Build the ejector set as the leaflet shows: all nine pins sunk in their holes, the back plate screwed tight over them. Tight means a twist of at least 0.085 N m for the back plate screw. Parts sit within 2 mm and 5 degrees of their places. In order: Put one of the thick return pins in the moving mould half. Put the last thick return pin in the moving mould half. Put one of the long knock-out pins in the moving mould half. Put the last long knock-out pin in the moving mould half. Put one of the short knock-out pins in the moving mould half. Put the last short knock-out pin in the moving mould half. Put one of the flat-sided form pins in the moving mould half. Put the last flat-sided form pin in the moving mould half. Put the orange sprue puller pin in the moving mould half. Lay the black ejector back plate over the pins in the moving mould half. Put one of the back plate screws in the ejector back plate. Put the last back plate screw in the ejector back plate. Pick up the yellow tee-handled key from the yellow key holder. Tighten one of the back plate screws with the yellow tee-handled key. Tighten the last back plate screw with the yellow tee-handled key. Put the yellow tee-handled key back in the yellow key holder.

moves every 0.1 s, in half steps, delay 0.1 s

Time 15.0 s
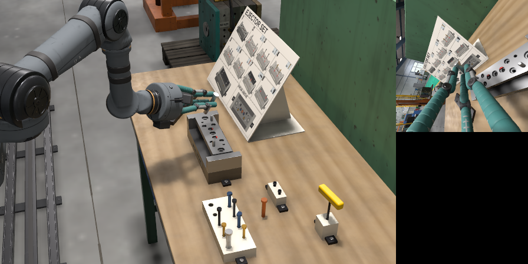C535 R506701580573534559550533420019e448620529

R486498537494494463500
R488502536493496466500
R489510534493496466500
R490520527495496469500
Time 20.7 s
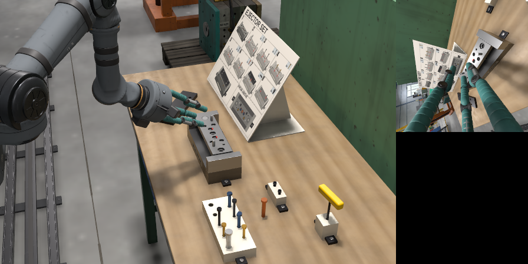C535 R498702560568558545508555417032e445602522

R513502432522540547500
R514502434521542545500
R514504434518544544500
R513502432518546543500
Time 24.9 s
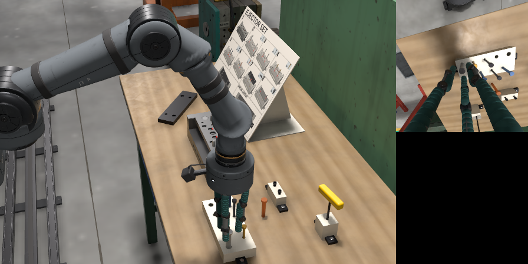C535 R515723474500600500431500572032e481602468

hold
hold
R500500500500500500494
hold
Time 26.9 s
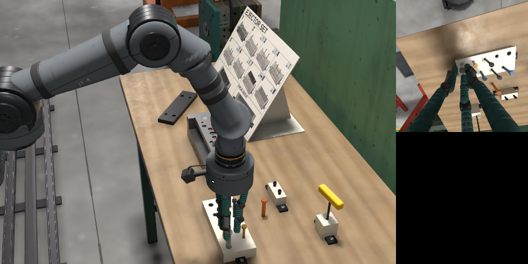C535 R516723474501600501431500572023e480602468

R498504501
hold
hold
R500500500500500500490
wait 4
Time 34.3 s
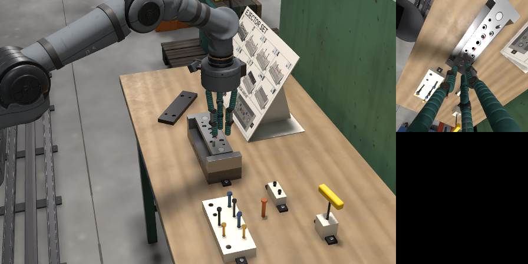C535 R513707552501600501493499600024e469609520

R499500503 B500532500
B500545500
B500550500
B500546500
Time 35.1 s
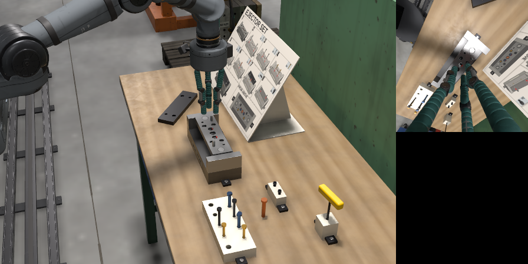C535 R506707580501600500493500600024e462609548

hold
hold
hold
hold
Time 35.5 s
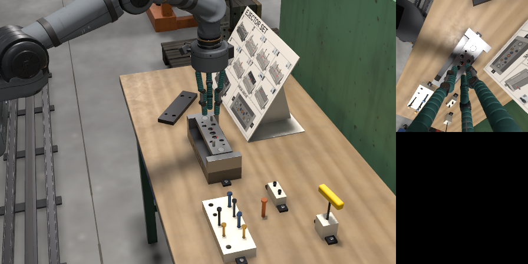C535 R507706578501600501493499600024e462609547

hold
R500500496500500500503
R503500479500502500503
R508500455500506500503
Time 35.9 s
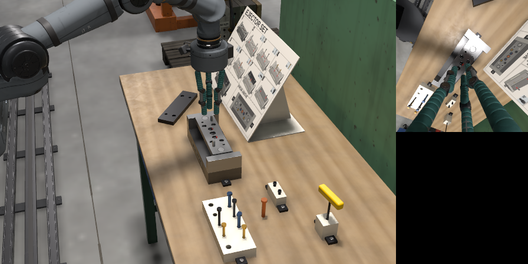C535 R506706578501600501493499600024e462609547

R514502425500510500500
R516502407501510502500
R518500397501510502500
R517500398500512500500
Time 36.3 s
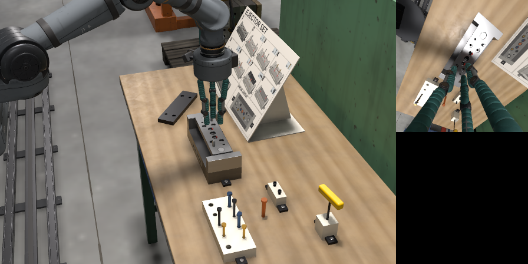C535 R509707564501600501499499600027e465604537

R517502398500512500500
R517502398500512500500
R518502397500512500500
R519502399498512501500
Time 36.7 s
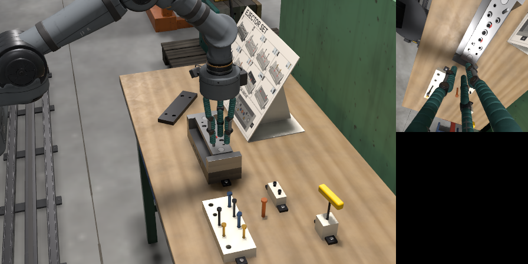C535 R513707541501600501508499600027e468599522

R518502397498512501500
R517502399501512502500
R517504399500512500500
R517506404500510500500
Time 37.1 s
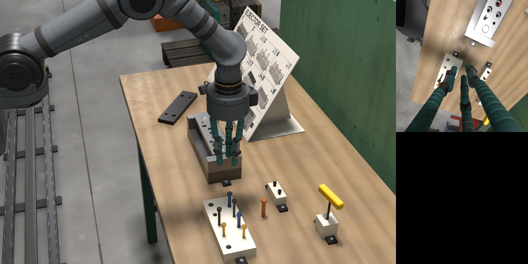C535 R517708518501600501517499599027e472598508

R513520423500510500500
R509536447500508500500
R506540475498506501500
R503534492
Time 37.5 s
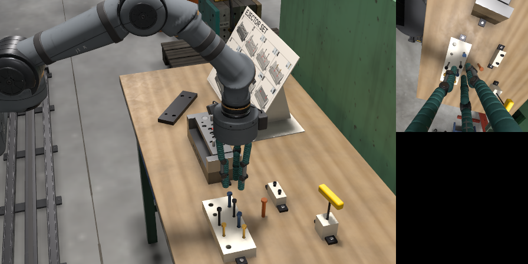C535 R520711502501600501524498597027e474601496

R500520500
R498508501
hold
hold
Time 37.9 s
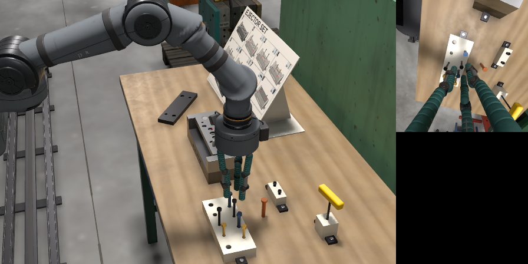C535 R521717500500600501526499597027e476605496

hold
R500514500
R497526499
R497526499
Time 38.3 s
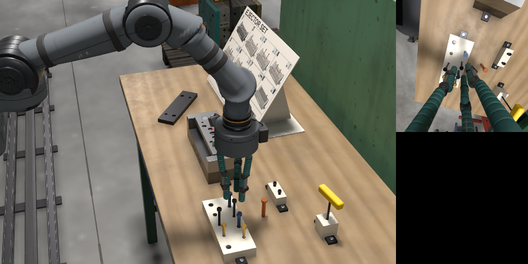C535 R520719500500600500526499597027e476606496

R500520500
hold
R500502500
R500500500
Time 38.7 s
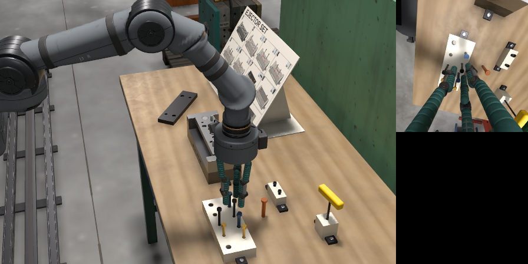C535 R520723500500600500526499597027e477609496

R500500500500500500482
hold
hold
hold
hold
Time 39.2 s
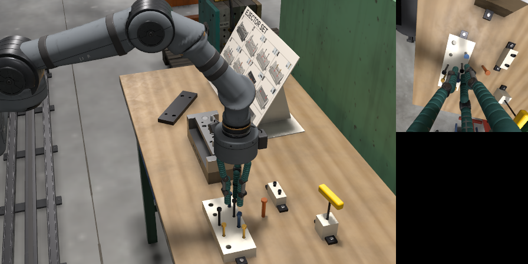C535 R520723500500600500526499597016e477609496

hold
R500498500
R500480500500500500497
R500456500
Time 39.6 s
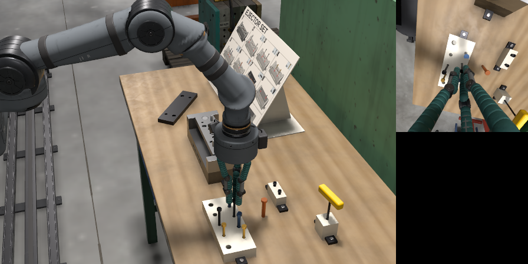C535 R520722500500600500526499597011e477609496

R500428500
R500408500
R500402509500500500500
R498408523
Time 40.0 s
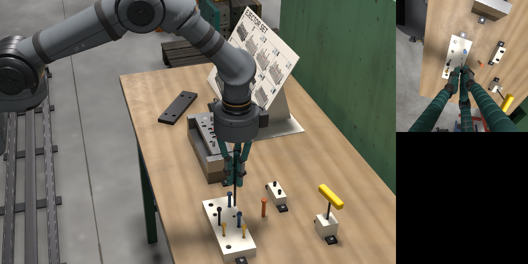C535 R520705500501600501526499597011e473598496

R495436555
R491468586
R490490602498498501500
R489498604
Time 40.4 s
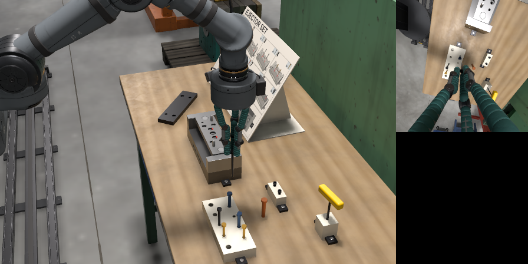C535 R519694511501600501526499597011e468590502

R489500600
R490500602
R492500601
R490500602502498499500
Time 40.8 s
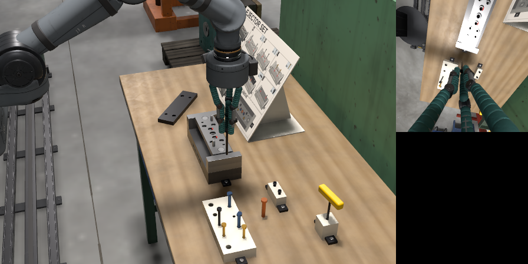C535 R517693536501600500525500597011e467592517

R489500600
R491502595
R492512579
R494522558500498500500
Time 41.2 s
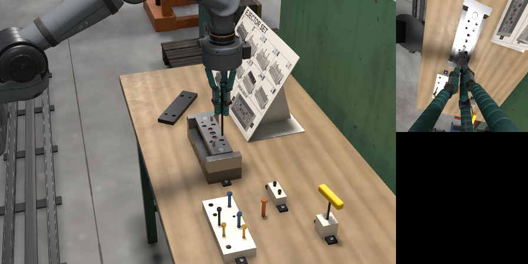C535 R514693555501600501524499597011e465597531

R499528531
R501528511
R501518502
hold
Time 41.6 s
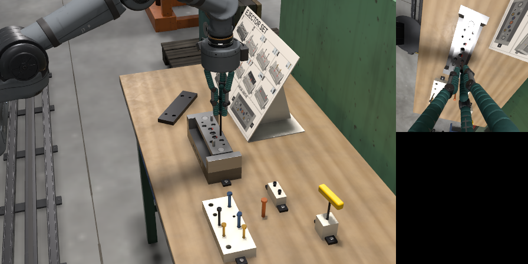C535 R513700564501600500523500597011e465603537

hold
hold
hold
R503512497
R505524496
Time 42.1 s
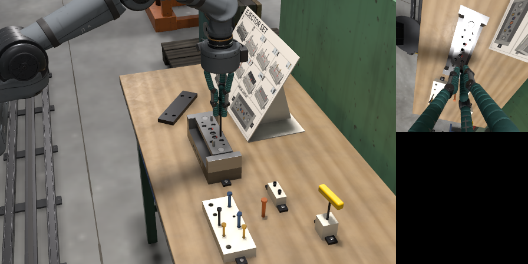C535 R513700564501600501523499597011e465604537

R505528496
R502528499
R500536500
R498546501
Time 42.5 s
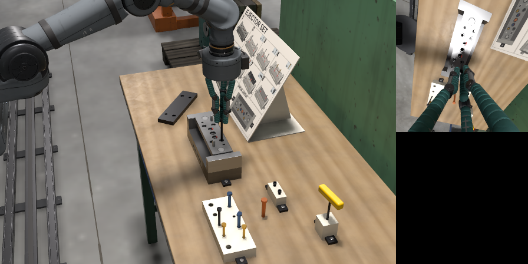C535 R514705563501600501523499597011e467607537

R500550500
R500550500
R500542500
R500530500
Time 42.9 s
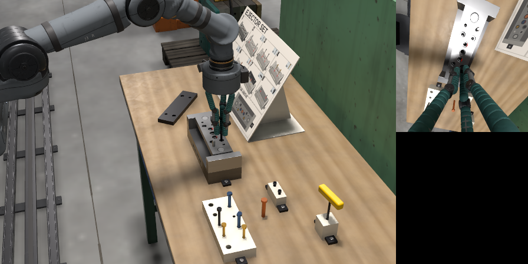C535 R514716563501600501523499597011e468614538

R500514500
hold
hold
R500498500500500500507
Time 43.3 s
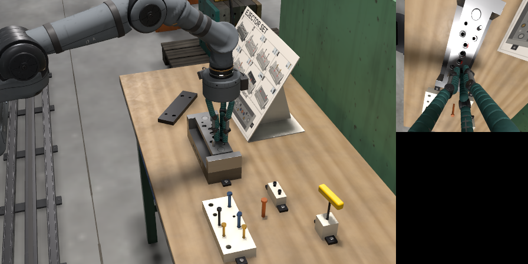C535 R514720563501600501523499597011e469617538

hold
hold
hold
R500496500
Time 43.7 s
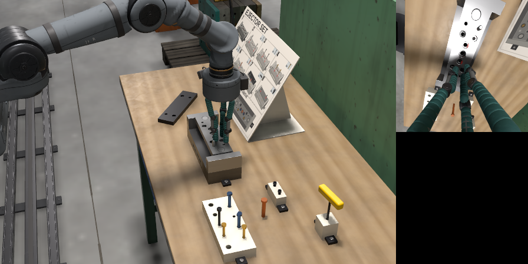C535 R514720563501600501524499597018e469617538

R500478500
R500458496500500500508
R497446470500502500500
R496448440500504500500
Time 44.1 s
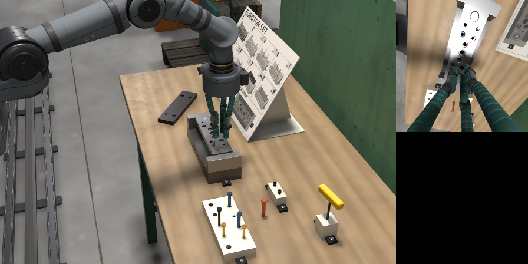C535 R514717563501600501523499597018e468613538

R495468414501506502500
R495490399499506503500
R495500394499506503500
R494500397500506500500
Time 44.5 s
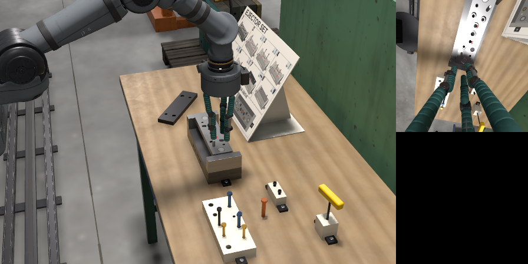C535 R513708546501600501527499596026e468601526

R493500395500506500500
R492500393
R495500394499504503500
R494500397499506503500
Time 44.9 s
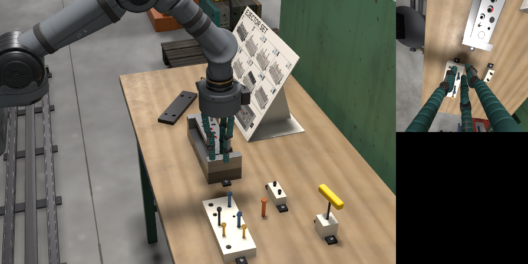C535 R512708522502600501531498595026e469595511

R495502399498506501500
R495504403500506500500
R495520423
R496536444500502500500
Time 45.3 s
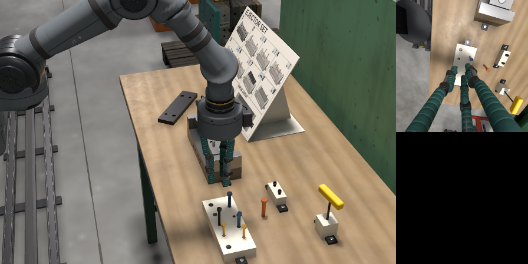C535 R511709500501600501535499594026e470592496

R498540472498502501500
R501532493498502501500
R500518500
R500508500
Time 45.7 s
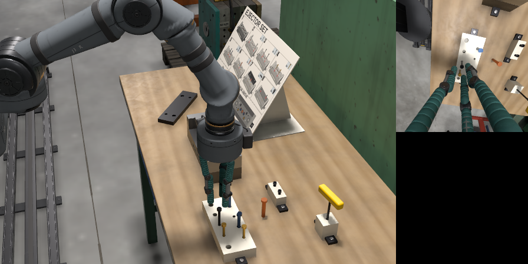C535 R511716493500600501536499593026e473598491

hold
hold
hold
R500514500
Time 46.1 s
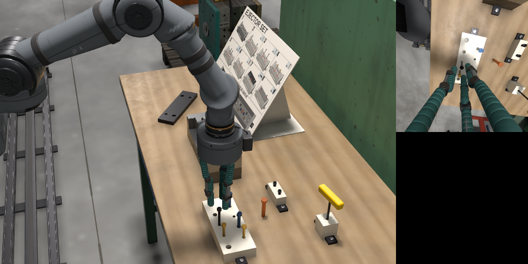C535 R511717492501600501536499593026e473598491

R499526498
R501528497
R502520499
hold
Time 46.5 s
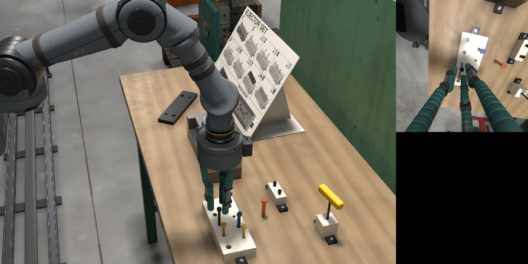C535 R511722492500600501536499593026e475602491

R500502500
hold
R500500500500500500483
hold
